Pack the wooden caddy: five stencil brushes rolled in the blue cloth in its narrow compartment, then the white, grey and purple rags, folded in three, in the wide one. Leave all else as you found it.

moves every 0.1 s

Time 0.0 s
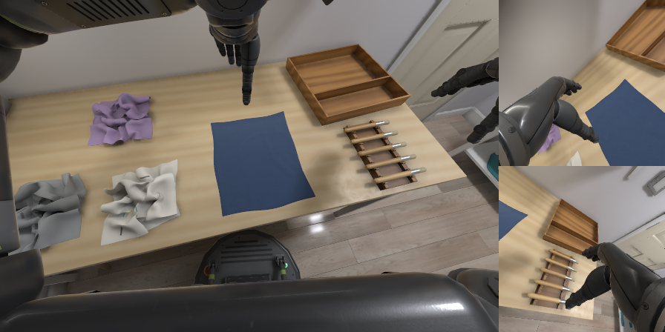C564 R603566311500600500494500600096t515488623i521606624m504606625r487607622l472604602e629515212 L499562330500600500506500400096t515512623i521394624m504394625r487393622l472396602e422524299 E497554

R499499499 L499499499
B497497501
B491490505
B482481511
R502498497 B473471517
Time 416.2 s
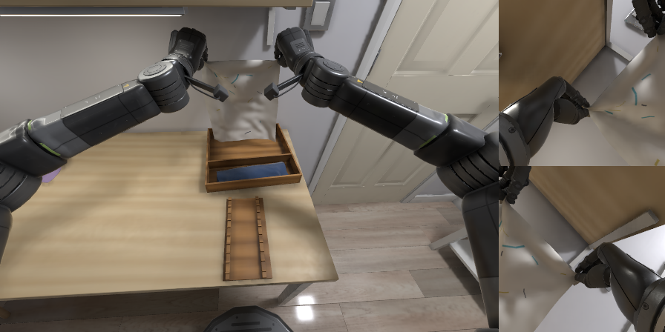C546 R523539394492547588469415543000t515540625i521553626m504549627r488547622l472549610e598552297 L468538389493547588476585453000t514462625i523450626m503450626r488453622l472451609e402552289 E497536

B495534500
B493544500
B492553501
B490560501
B489566501
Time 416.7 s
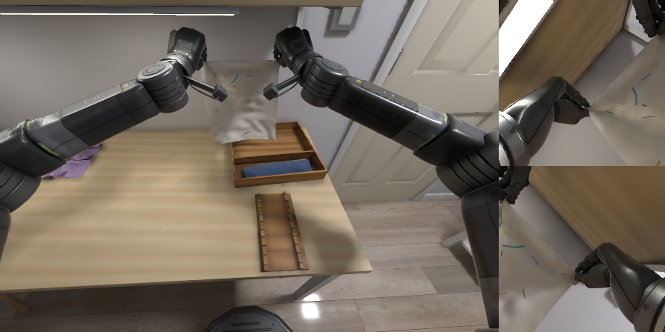C546 R523539394492547588468415543000t515540625i521553626m504549627r488547622l472549610e601552297 L467538389493547588477585453000t514462625i523450626m503450626r488453622l472451609e405552289 E497536

B489569500
B489570500
B488570500
B489567501
B490562501
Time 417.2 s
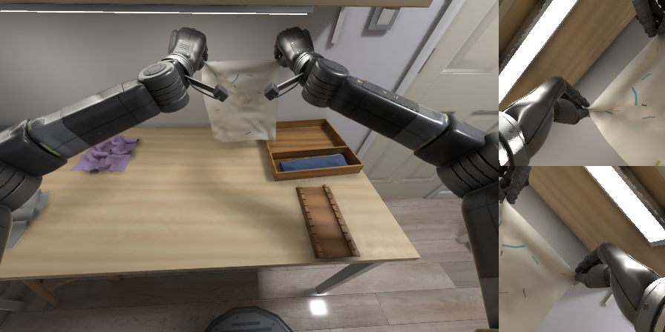C546 R523538394492547588468415543000t515540625i521553626m504549627r488547622l472549610e603552297 L468538389493547588477585453000t514462625i523450626m503450626r488453622l472451609e406552290 E497536

L502499499 B491558500
R502499500 B492550500
B493541500
R503499499501500500500 B495530501
B497519500
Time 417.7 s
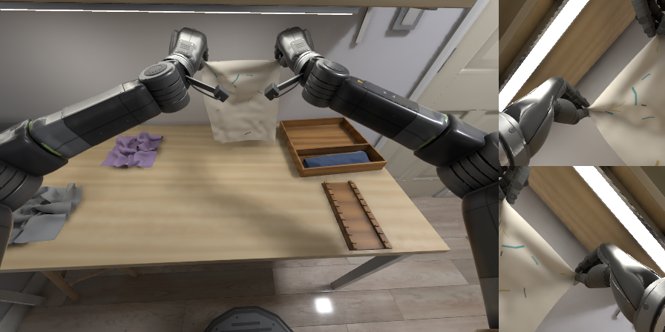C546 R524538394492547588468415542000t515540625i521553626m504549627r488547622l472549610e601552297 L468538389493547588477585453000t514462625i523450626m503450626r488453622l472451609e405552290 E497536

hold
hold
hold
hold
hold
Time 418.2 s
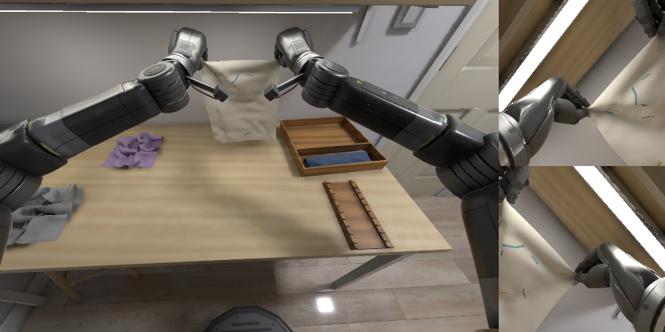C546 R523539394492547588468415542000t515540625i521553626m504549627r488547622l472549610e598552296 L468538389493547588477585453000t514462625i523450626m503450626r488453622l472451609e402552289 E497536

hold
hold
hold
hold
hold
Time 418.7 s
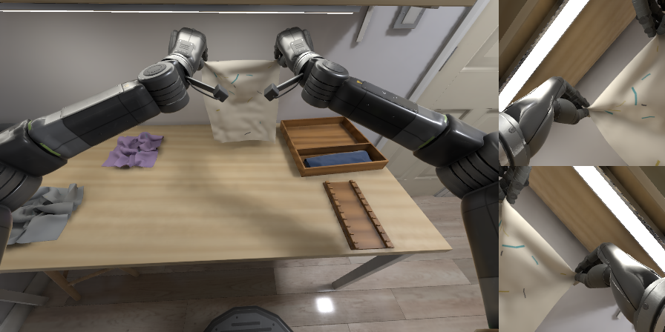C546 R523539394492547588468415542000t515540625i521553626m504549627r488547622l472549610e599552297 L468538389493547588477585453000t514462625i523450626m503450626r488453622l472451609e402552289 E497536

hold
hold
hold
hold
hold
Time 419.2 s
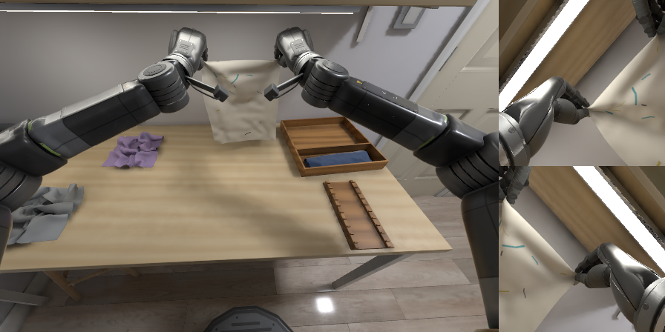C546 R523539394492547588468415542000t515540625i521553626m504549627r488547622l472549610e599552297 L468538389493547588477585453000t514462625i523450626m503450626r488453622l472451609e402552289 E497536

hold
hold
hold
hold
hold
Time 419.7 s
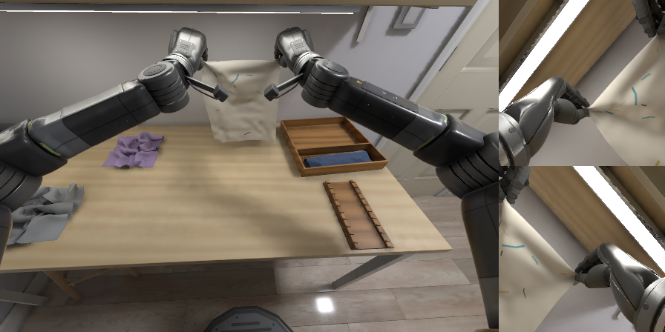C546 R523539394492547588468415542000t515540625i521553626m504549627r488547622l472549610e599552297 L468538389493547588477585453000t514462625i523450626m503450626r488453622l472451609e402552289 E497536

hold
hold
hold
R499505499499501500500 L499505500499500500500
R497512499497501500500 L497512501497501500500
R496518499495501500500 L496518502496501500500
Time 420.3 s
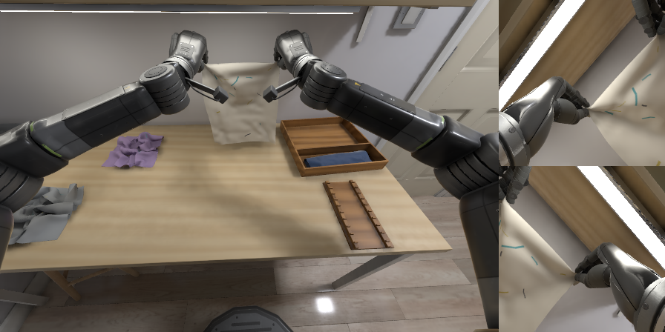C546 R523541394493548587469416544000t515540625i521553626m504549627r488547622l472549610e598553297 L468541390493549587476584451000t514462625i523450626m503450626r488453622l472451609e402553289 E497536

R496518499495501500500 L496518502495502500500
R497517496495502500500 L497517499495502500500
R497516493495502499500 L497516496495501500500
R498513488496501499500 L498513490496500500500
R499511484497500500500e506500497 L499511485497500500500e493500495
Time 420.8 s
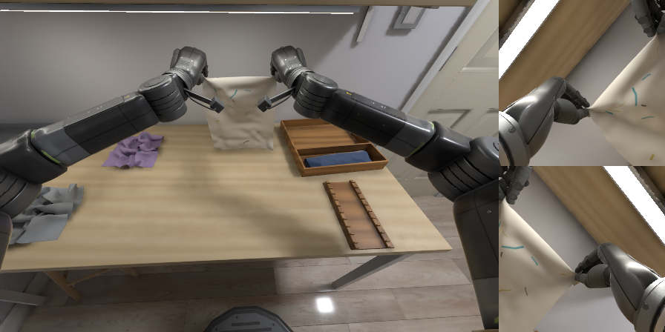C546 R521550392495555583469420552000t515540625i521553626m504549627r488547622l472549610e598555297 L466550389495555583476580445000t514462625i523450626m503450626r488453622l472451609e400556287 E497536

R501509481497500500500 L500508481497500500500
R501507479497500500500 L500507480497500500500
R501507479496500499500 L500507479496500500500
R501508479496500500500 L500508479496500500500
R501508480496500500500 L501508480496500500500
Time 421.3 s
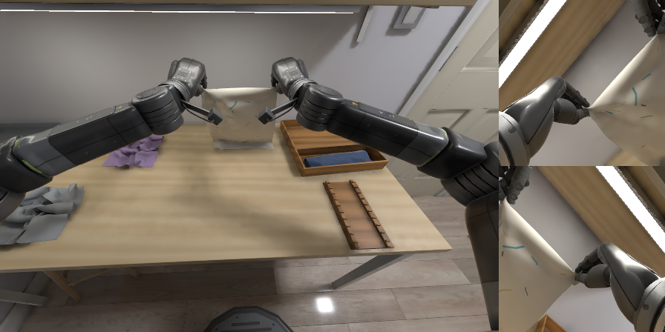C546 R522554382495560580469423556000t515540625i521553626m504549627r488547622l472549610e602555295 L466554379495560580476577441000t514462625i523450626m503450626r488453622l472451609e396556284 E497536

R501509481495500500500 L501509481496500500500
R501510482494500499500 L500511482495500500500
R500512483494500499500 L500512482494500500500
R500513483494500499500 L500513483493500500500e495497496
R501514484493500500500 L501513483493500499500
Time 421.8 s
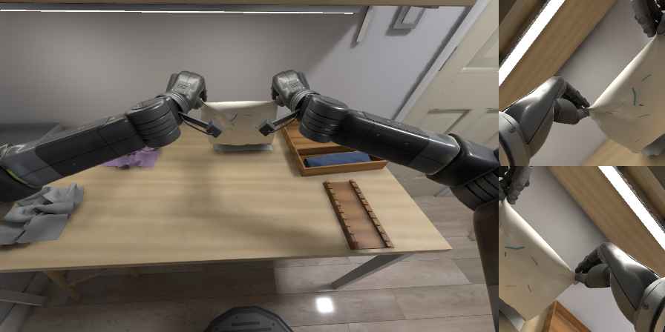C546 R522560375496566575469428562000t515540625i521553626m504549627r488547622l472549610e605556293 L467560372495566575476572435000t514462625i523450626m503450626r488453622l472451609e393556282 E497536

R501513484493500500500e506497496 L500513484493500499500
R501513484493500499500 L501514484493500500500
R501513483493500499500 L501514484493500500500
R501514484493500500500 L501514484493500500500
R501514484493500500500 L500514484493500500500
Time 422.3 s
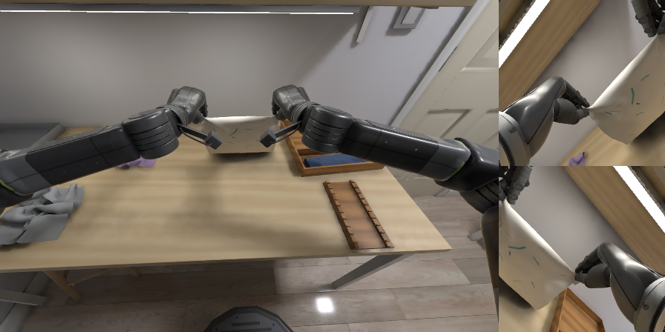C546 R522568367496574567468436570000t515540625i521553626m504549627r488547622l472549610e607556291 L467567364496574567477565427000t514462625i523450626m503450626r488453622l472451609e391557281 E497536

R501513484493500499500 L500514484493500500500
R501513484493500499500 L500513483493500500500
R501513484493500499500 L501513483493500499500
R501514484493500500500 L501513484493500500500
R501514483493500500500 L500514484493500500500e497499497
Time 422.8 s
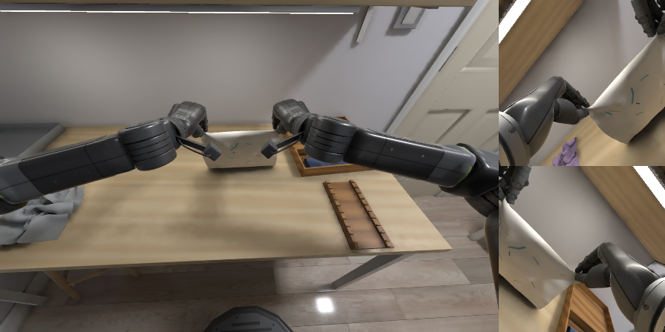C546 R523576358497582557468445577000t515540625i521553626m504549627r488547622l472549610e609557290 L468576355497582557477555420000t514462625i523450626m503450626r488453622l472451609e389558279 E497536

R501514483493500500500 L500514484493500500500
R501513484494500499500 L500513484493500499500
R501514484494500499500 L501514484493500500500
R501514484493500499500e502499499 L500514484493500500500
R501514484493500500500 L501514484493500500500
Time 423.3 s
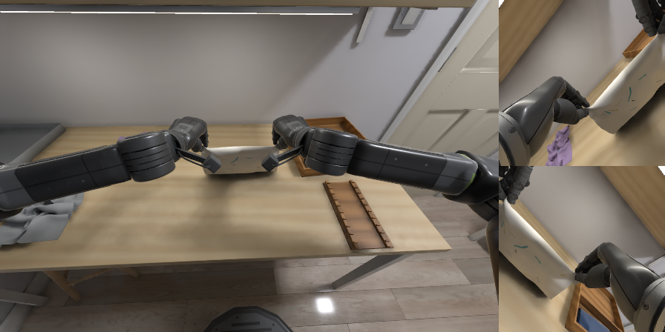C546 R523583351497588547467454583000t515540625i521553626m504549627r488547622l472549610e610558289 L468583348497588547477546414000t514462625i523450626m503450626r488453622l472451609e388559278 E497536

R501514484493500500500 L500514484493500499500
R501514484493500500500 L501513484494500500500
R501514484494500499500 L501514483494500500500
R501514484494500499500 L501514484494500500500e498501498
R501514484494500499500 L500515484494500500500e498501497
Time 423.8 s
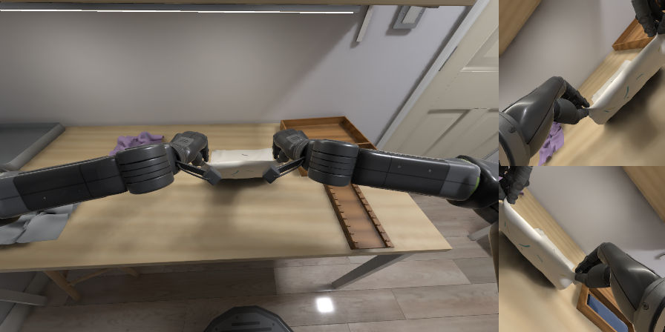C546 R524591343498593538467464587000t515540625i521553626m504549627r488547622l472549610e611559288 L468591340498593538478536410000t514462625i523450626m503450626r488453622l472451609e387560277 E497536

R501514485494500500500 L500514485494500500500e498501498
R501514484494500500500 L500515484494500500500
R501515484494500500500 L501515484494500499500
R501514485494500499500 L501514484494500499500
R501515484494500499500 L500514484493500500500
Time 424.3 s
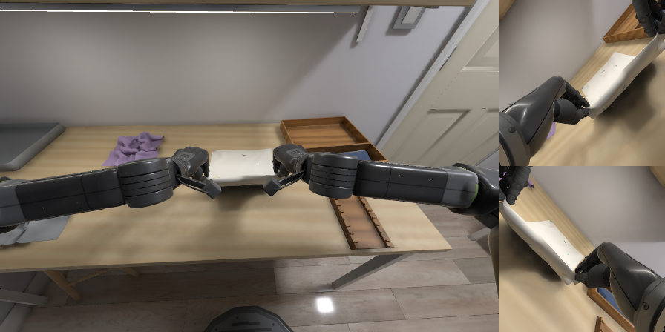C546 R524598335498596528467473591000t515540625i521553626m504549627r488547622l472549610e612561287 L469598332499596528478527406000t514462625i523450626m503450626r488453622l472451609e387562276 E497536

R501514484494500499500 L500514484494500500500
R501514484494500500500 L501515484494500500500
R501514484493500500500 L501515484494500500500
R501514484494500500500e502501498 L501514484494500500500
R501514484494500499500 L501514484494500500500
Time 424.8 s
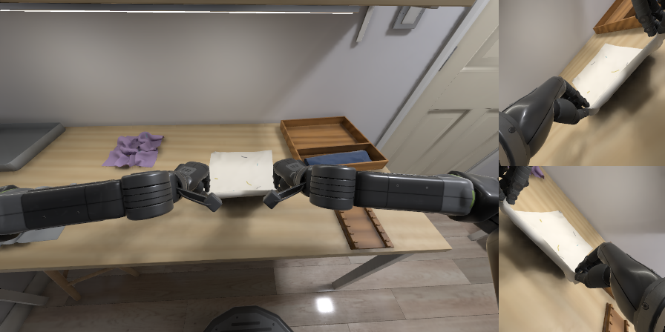C546 R524606327499598518467483593000t515540625i521553626m504549627r488547622l472549610e612564286 L469606324499598518478517404000t514462625i523450626m503450626r488453622l472451609e386565275 E497536

R501514485494500499500 L500514485494500500500
R501515484494500500500 L500515485494500499500
R501515484494500500500 L500515484494500499500
R501514484494500500500 L501514484494501500500
R501512486494500499500 L501512486494500500500e500501500
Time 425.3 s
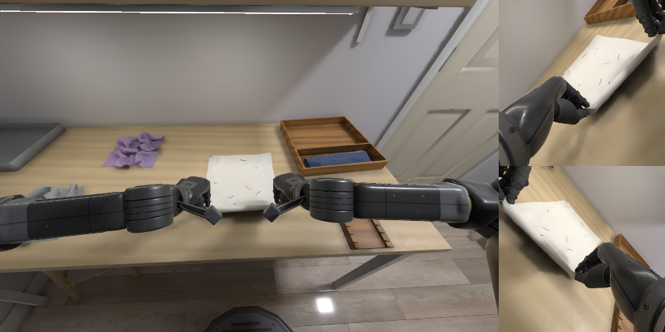C546 R525614320499600508467492594000t515540625i521553626m504549627r488547622l472549610e613566286 L470614317500600508478508403000t514462625i523450626m503450626r488453622l472451609e386568274 E497536

R501511489495500500500 L500510489495500500500
R500506493 L500506493
hold
hold
hold
R500498499t501510497i500494498m500497498r500503500l500503500 L500498498t502489497i498506498m501500499r499497501l500498501
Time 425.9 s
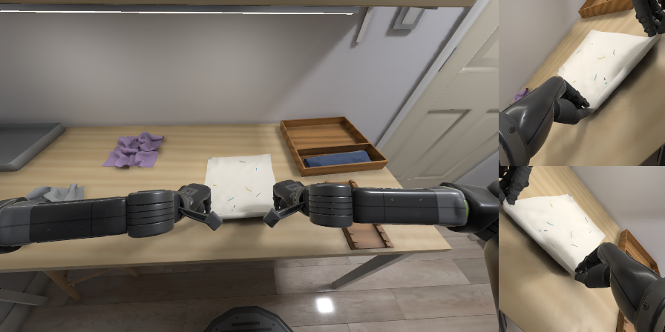C546 R525617317499600503467497594000t515540625i521553626m504549627r488547622l472549610e613568285 L470617314500600504478504402000t514462625i523450626m503450626r488453622l472451609e386569274 E497536

R501497498t500498499i500505500m499508500r500508500l498511501 L500496498t501501499i499494501m500490500r499491501l498490502
R501496498t500484499i500517499m500518500r499523501l499523501 L500495498t501514500i500481501m500481501r499480502l499479501
R501496498t500479500i500520500m500520500r499525500l500523500 L500495498t501519500i500478501m500478501r500480500l500478500
R500496498t500481500i500516499m501513499r500518500l502515499 L500496497i499481499m500485500r501486499l501487499
R500496497t500491500m500510499r501508499l502507499 Li499490498r501491498l501491499
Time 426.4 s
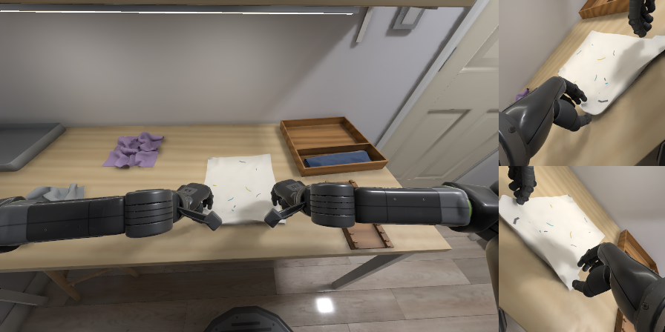C546 R525616316499600503467497594033t515522625i521572626m504569626r487572622l472574610e613567285 L470616313500600504478504403034t515478625i522429627m504428626r487432622l471428610e386568274 E497536

Rl501503499 L500497498r501494499l501495499
R500497498
Lr500498500l501499500
hold
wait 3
L500498499
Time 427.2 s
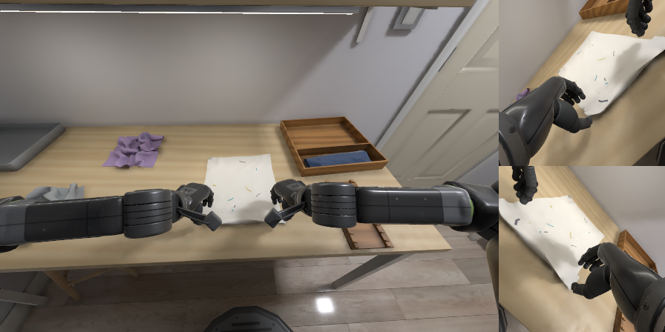C546 R525615316499600503467497594040t515519625i521574625m504575626r488575622l473576609e613567285 L470615313500600504478504403040t515481625i521426625m504426626r488426621l472423609e386568274 E497536

R499500500
hold
hold
hold
R500491502 L500492502500499500500
R500483505499500500500 L499484505499498499500
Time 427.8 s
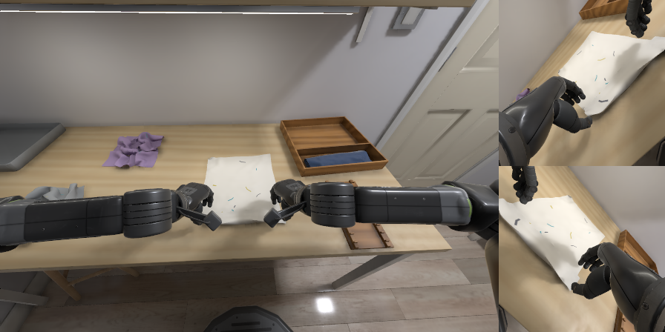C546 R525614316499600503467497594040t515519625i521574625m504575626r488575622l473576609e613566285 L470614313500600504478503402040t515481625i521426625m504426626r488426621l472423609e386567274 E497536

R499478512 L499479511499498499500
R498482518 L498482516499498499500
R497489525e495491506 L498489523
R497497530 L497497528500499500500
R497502533 L497502532
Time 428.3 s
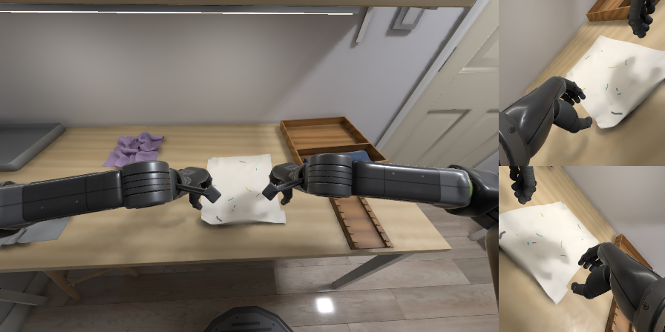C546 R524608326499600502467498594040t515519625i521574625m504575626r488575622l473576609e611562288 L469608322501600502481502402040t515481625i521426625m504426626r488426621l472423609e387564276 E497536

R497504534 L497504533e506499506
R496504534 L496504533
R497504534 L496504533
R497504533 L497504532
R497504533 L497505532
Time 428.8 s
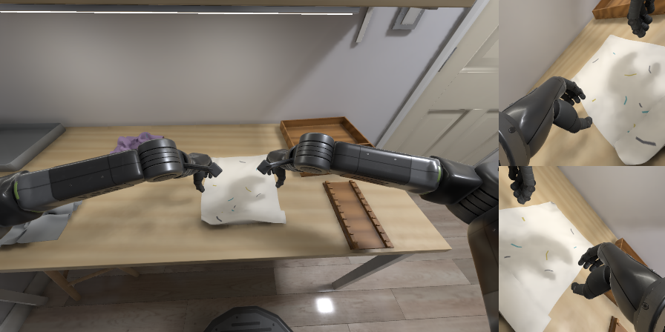C546 R522611343500600502467498594040t515519625i521574625m504575626r488575622l473576609e606564292 L467611339500600502481502402040t515481625i521426625m504426626r488426621l472423609e390564279 E497536

R497507531e487501509 L497507529
R498510528 L497511526
R498514521 L499514519
R499516514 L499516513
R500515508 L499514508
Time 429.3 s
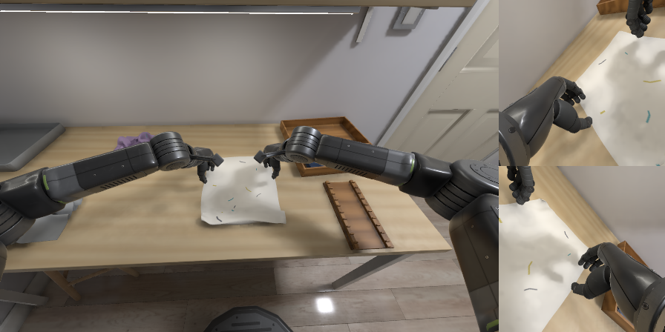C546 R521617355499600502467498594040t515519625i521574625m504575626r488575622l473576609e601566295 L466617350500600502481502402040t515481625i521426625m504426626r488425621l472423609e394567282 E497536

R500512505 L500512505
R499507502 L500506502
R500502501
hold
L500499499
hold
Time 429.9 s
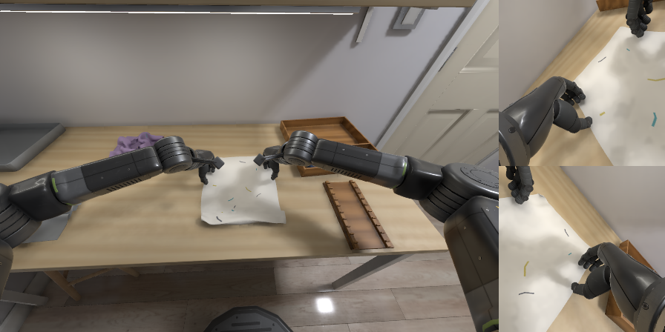C546 R521620357499600502467498594040t515519625i521574625m504575626r488575622l473576609e600568295 L466620352500600502481503402040t515481625i521426625m504426626r488425621l472423609e395569282 E497536

R500500499 L500500500
R500502498 L500502500
R500503498 L500503499e501498501
R500504497 L500504499
R500504498 L499503500
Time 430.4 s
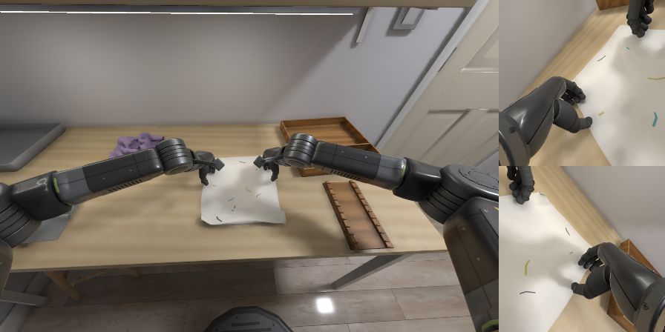C546 R521622357499600502467498594040t515519625i521574625m504575626r488575622l473576609e600568295 L466622352500600503481503402040t515481625i521426625m504426626r488425621l472423609e395569282 E497536

R500504497 L499504500
R500502498
L500501499
hold
Rt500499500 Lt501499499
hold
Rt500503500i500498500m500497500r500497500l500497500 Lt501496499i500502500m500504499r500502500l500502500
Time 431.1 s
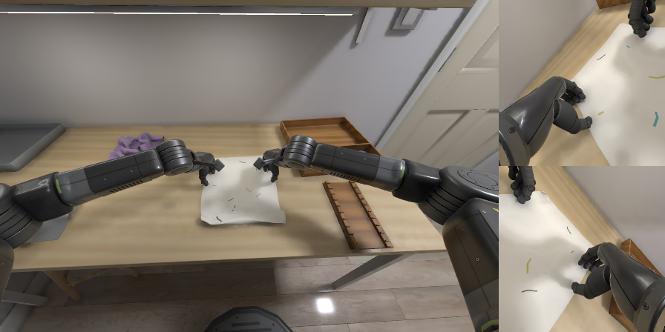C546 R521623356499600502467498594039t515520624i521574625m504575626r488575622l473576609e600569295 L465623352500600502481502402040t515481624i521426625m504426626r488426621l472423609e395570282 E497536

Rt500505500i500495500m500494500r500495500l500495500 Lt500495500i500504500m500506499r500505500l500504500
Rr500495500l500495500 Li500504500m500505500l500504500
Rt500505500i500495500m500494500r500495500l500495500 Li500504500m500504500r500505500l500504500
Rt500505500i500495500m500494500r500495500l500495500 Lt500497500i500504500m500504500r500505500l500505500
Rt500505500i500495500m500494500r500495500l500495500 Lt500496500i500504500m500505500l500505500
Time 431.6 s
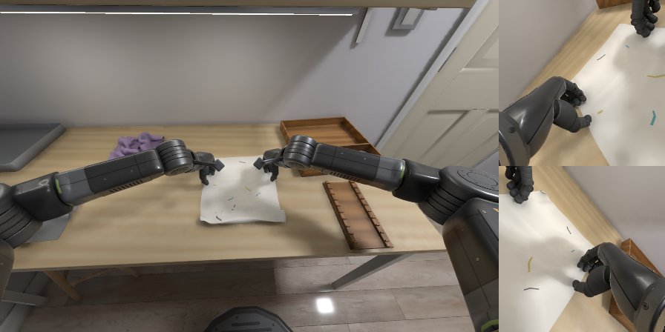C546 R521623356499600502467498594025t515526625i521567625m504565626r488566622l472568609e600569295 L465623352500600502481502402029t515477624i521432625m504434625r488433621l472430609e395570283 E497536

Rt500505500i500495500m500494500r500495500l500495500 Li500504500m500504500r500504500l500505500
Rt500505500i500495500m500494500r500495500l500495500 Lt500496500i500504500m500505500r500504500l500505500
Rt501505500i500495500m500494500r500495500l500495500 Lt501496500i500504500m500505500r500504500l500505500
R500501500t501506500i500495500m500494500r500495500l500495500 Lt501495500i500504500m500505500r500505500l500506500
Rt500506500i500495500m500494500r500495500l500495500 Li500504500m500505500r500505500l500506500
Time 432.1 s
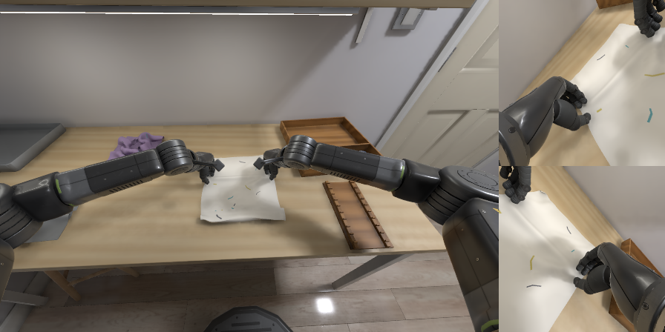C546 R521623357499600502467498594011t515532625i521559625m504556626r488559622l472560609e600569295 L465623352500600502481502402017t515472624i521438625m504441625r488440621l472438609e395570283 E497536

Rt500506500i500495500m500494500r500495500l500495500 Lt500495500i500504500m500505500r500505500l500506500
Rt500507499i500495500m500494499r500495500l500495500 Lt500495500i500505500m500505500r500505500l500506500
Rt500507499i500494500m500493499r500495500l501495500 Lt500495500i500505500m500505500r500505500l501506500
Rt500506500i500494500r500495500l501495500 Lt500494500i500505500m500505500r500505500l501506500
Rt500505500i500494499r500495500l500495500 Lt500494500i500505500m500505500r500505500l500506500
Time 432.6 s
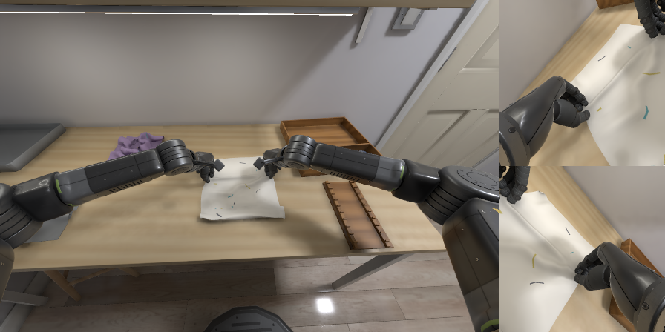C546 R521623357499600502467497594000t515538625i521553626m504548626r488551622l473553609e600569295 L466623352501600503481503402005t515466625i521444626m504449626r488447622l473448610e395570283 E497536

Rt500507499i500494498r500495500l500496500 Lt500494500i500506500m500506500r500505500
Rt500506498i500495498l500497500 Lt500493499i500506499r500505500
Rt501510497i499493498m500497499 Lt500492499i500507498
Rt501514495i499491497m501496498 Lt499495499i500504499
Lt499491497i499505498m501503498
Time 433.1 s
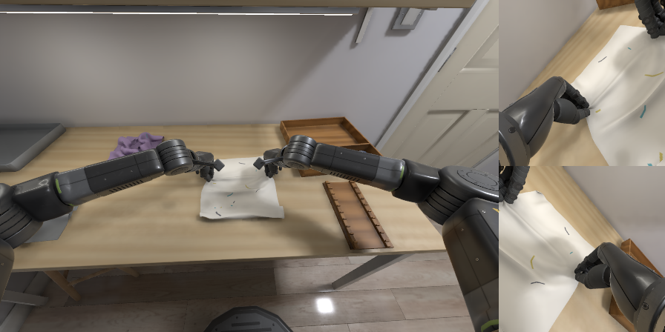C546 R521623357499600502467497594000t515543624i522550625m504547625r488547622l472549609e600569295 L466622353501600503481503402000t516463625i521449626m503452626r488453622l472451610e395570282 E497536

Lt500487495i499508497m501504497
Lt500486495
hold
Lm500504498
hold
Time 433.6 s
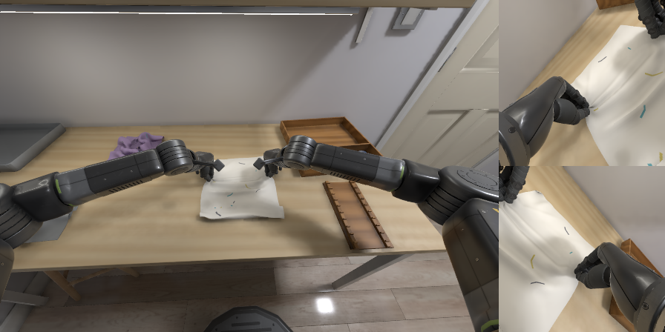C546 R521623357499600503467497594000t514543624i522550626m505547625r488547622l472549609e600569295 L466623352501600503481503402000t516460624i521450625m504454625r488453622l472451610e395570282 E497536

hold
Lt500491497
hold
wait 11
R500497499 L500497499
R500493499 L500493499
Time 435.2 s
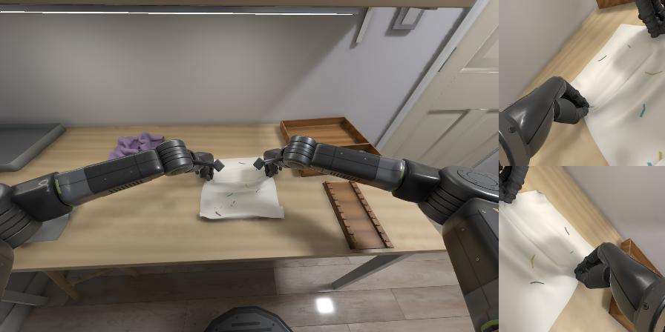C546 R521623356499600502467498594000t515543624i522550626m505547625r488547622l472549609e600569295 L465622352500600502482502402000t515458624i521450626m504454625r488453622l472451610e395570282 E497536

R500490499 L500490499
R500489499 L500489499
R500489499 L500489499
R500490499 L500489500
R500490499 L500489500
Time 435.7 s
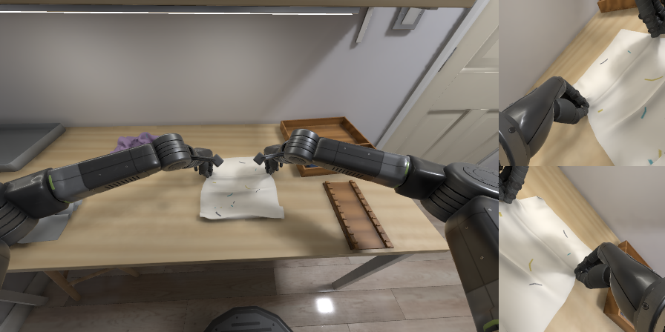C546 R521618356499600502467498594000t515543624i522550626m505547625r488547622l472549609e600567295 L465618352500600503481503402000t515458624i521450626m504454625r488453622l472451610e394568282 E497536

R500490499 L500490499t501493498i499505498m501498500r500496500l501496500
Rt501502500i499498499m500503500r500504500l500504500 L501493499
Lt501492498
Rt500501500i499498499 Lt500498499i500503499m500499500
hold
Rt500502499 Lt500499499i500503499
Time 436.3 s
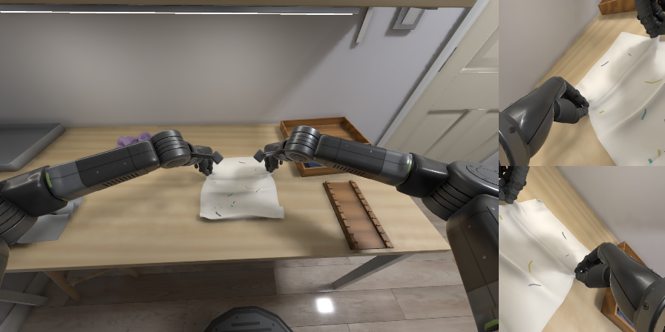C546 R521616356499600502467498594000t515543624i522552626m504550625r488551622l472553609e600566295 L466616352500600503481503402000t515458624i521448626m504451625r488449622l473447610e394567282 E497536

Rt500501499
hold
Rt500502499
hold
Lm500499500
Rt500496500i500502500m499505500r499505500l499505501 Lt500503500i500497500m500494501r499495501l499495501
R500500500t500483501i501516502m499516501r500512500l498516501 L500500499t500516501i501485501m499482501r499484501l498486501
R500501500t500473501i501523501m500526501r500522500l500525500 L500501499t500525501i502474500m500473501r500473501l498477500
R500502499t500475500i499522500m500520500r500524500l501522499 L500502499t500523501i499475500m500480500r501480500l500481500
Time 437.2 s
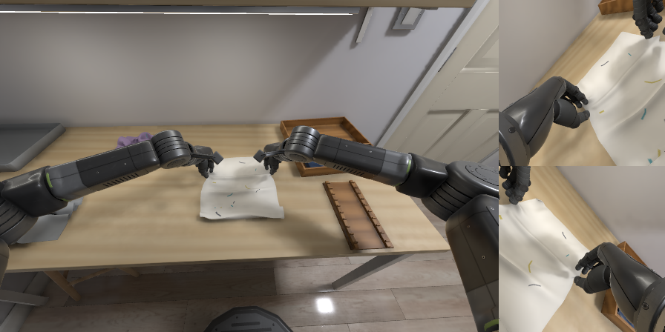C546 R521616356499600502467498594021t515529625i522565627m504565626r487563622l471568611e600566295 L466616352500600503481503402022t515472625i522435627m504435626r487434623l471433611e394567282 E497536

R499502499i499515498m500515499 L501502499t500514500i499486499m500486500r501490499l501488499
R499502499l501506499 L501502499m500494499r500495499l502492499
R499502499t501499500i500502499m500504500 L501502499r500496499l501495499
R500502499 L500502499
R500501499 L501502499
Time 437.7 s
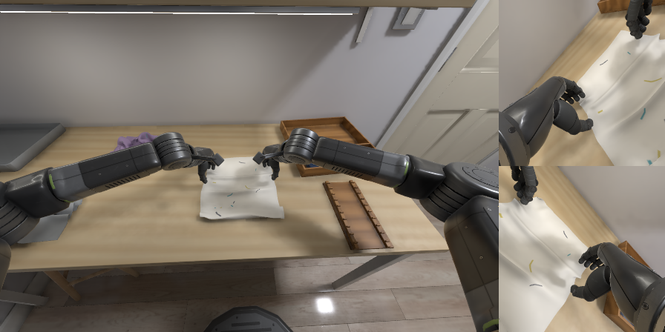C546 R521618356499600502467498594050t515514624i521579625m504579625r487580622l472582609e600567295 L466618352500600502481503402049t515486625i521421626m504421625r487421622l472418609e395568282 E497536

R500501499 L501502500
R499501499
R499501499 L500501499
hold
R500500499 L500501499
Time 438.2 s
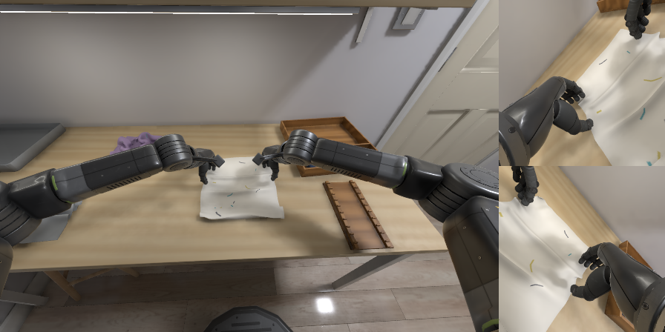C546 R520619356499600502467498594050t515515624i521579625m504580625r487580622l472582609e599568295 L466619352500600502481502402050t515486625i521421626m504421625r488420621l472418609e395568282 E497536

R500501499
L501500499
hold
hold
hold
R500502499e499498501 L500501499
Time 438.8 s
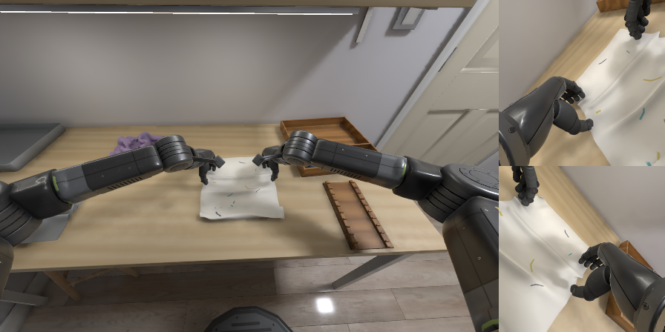C546 R520619356499600502467498594050t515515624i521579625m504580625r487580622l472582609e599568295 L466619352500600503481503402050t515486625i521421626m504421625r488420621l472418609e395569283 E497536

R500504499 L500504499
R500506499 L499507499
R500506499499500500500 L499506499
R500506499 L499506499
R499505498 L499505498499500500500
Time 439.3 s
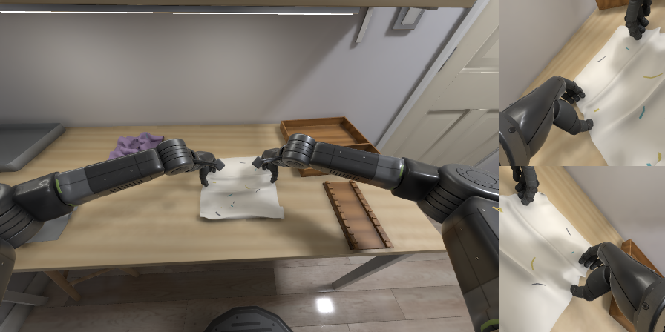C546 R520622356499600502467498594050t515515624i521579625m504580625r487580622l472582609e599569295 L466622352501600502481503402050t515486625i521421626m504421625r488420621l472418609e395570282 E497536

R499503498
L500502499
hold
Rt501499500
hold
Rt501505500i500495500m500495500r500495500l500495500 Lt501494500i500505500m500504500r500505500l500504500
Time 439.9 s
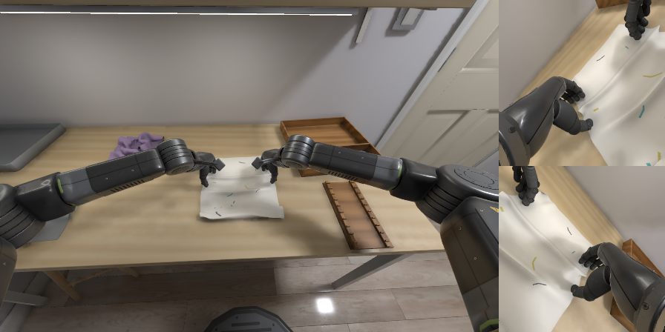C546 R520623356499600501467499594050t514515624i521579625m504580625r487580622l472582609e599569296 L466623352500600501481501402049t515485624i521421626m504421625r488420621l472418609e395570283 E497536

hold
Ri500495500m500495500r500495500l500495500 Li500506500m500504500r500505500l500504500
Ri500495500m500495500r500494500l500495500 Lt500495500i500506500m500504501r500505500l500504500
Rt501504500i500495500m500495500r500494500l500495500 Li500506500m500504501r500505500l500505500
Ri500495500m500495500r500494500l500495500 Lt500495500i500506500m500505500r500505500
